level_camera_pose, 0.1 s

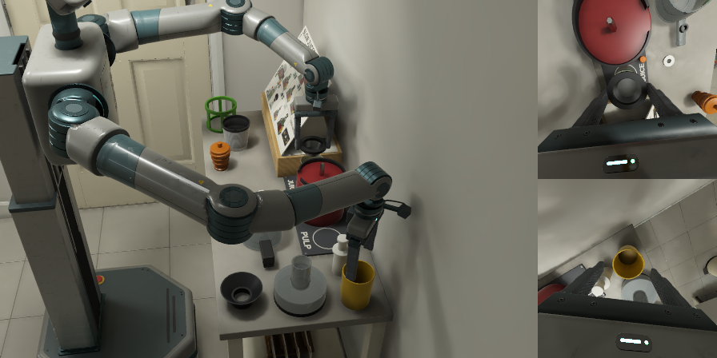R 235 1090 1015, 0 100 0, -49 0 -87, 108. L 141 1068 1487, -1 100 0, -100 -1 -10, 87. Base. Camera 1242, 0 63 78, 100 0 0
R559772504500600500451500413108 L535767622499600500400499490087 B500500500

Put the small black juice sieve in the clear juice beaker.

L536773622500600500400500490077
